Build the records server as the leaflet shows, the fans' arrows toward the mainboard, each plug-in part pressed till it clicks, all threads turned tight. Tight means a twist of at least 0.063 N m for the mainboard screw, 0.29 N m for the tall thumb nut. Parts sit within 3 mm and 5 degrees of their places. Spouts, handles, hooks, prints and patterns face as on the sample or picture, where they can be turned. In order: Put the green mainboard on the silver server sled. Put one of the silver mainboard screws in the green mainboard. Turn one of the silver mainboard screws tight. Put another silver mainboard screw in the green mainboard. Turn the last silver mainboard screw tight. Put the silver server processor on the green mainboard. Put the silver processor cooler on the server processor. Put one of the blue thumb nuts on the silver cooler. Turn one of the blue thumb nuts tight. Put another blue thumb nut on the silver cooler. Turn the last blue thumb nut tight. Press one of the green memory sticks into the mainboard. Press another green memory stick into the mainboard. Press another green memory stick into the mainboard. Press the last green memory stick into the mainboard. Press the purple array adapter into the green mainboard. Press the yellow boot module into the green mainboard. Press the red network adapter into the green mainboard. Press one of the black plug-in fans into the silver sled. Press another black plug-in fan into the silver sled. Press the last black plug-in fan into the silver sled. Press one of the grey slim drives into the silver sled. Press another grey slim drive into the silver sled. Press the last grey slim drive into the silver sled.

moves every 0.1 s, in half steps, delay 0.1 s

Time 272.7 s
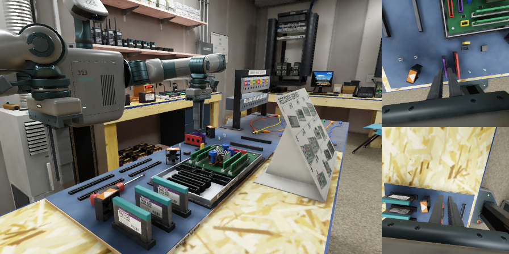C515 R431562358500600500419500559013e352510332 L507568488500600500442500419013e532495569

L500542500e504514493
L497530500
hold
L499506501
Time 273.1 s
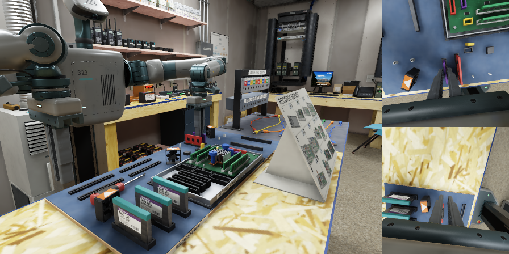C515 R431562358500600500419500559013e352510332 L507576487500600500442500419013e533498568

hold
hold
hold
L499498501501500499487
hold
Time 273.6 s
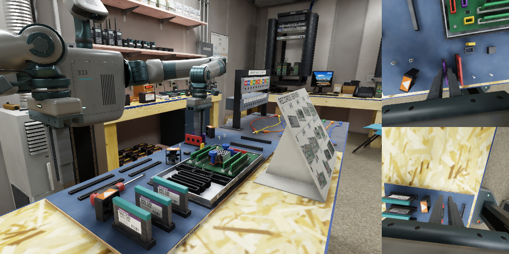C515 R431562358500600500419500559013e352510332 L507577488500600500442500419013e533498568

hold
hold
hold
hold
